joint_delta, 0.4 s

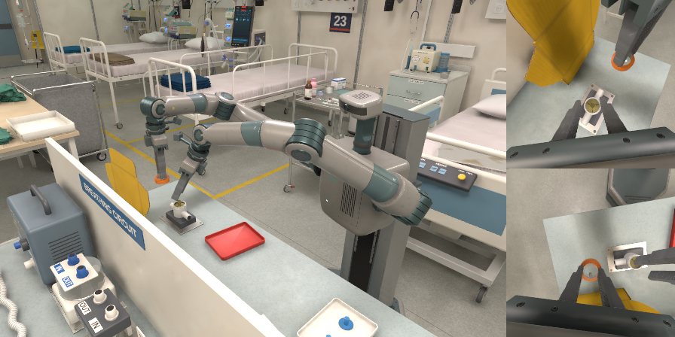R joints -55 138 64 68 -67 99 -153, 677 -411 146, 0 -1 -100, 9 100 -1, 35. L joints 129 -16 -120 62 -49 54 27, 664 -271 124, 34 -29 -89, -65 -76 0, 44. Torso joints 463. Base. Camera 996 791 755, -47 -77 -44, -86 52 1

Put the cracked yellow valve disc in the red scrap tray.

R500499500500500500500495 L487503509512470492520500 B500500500
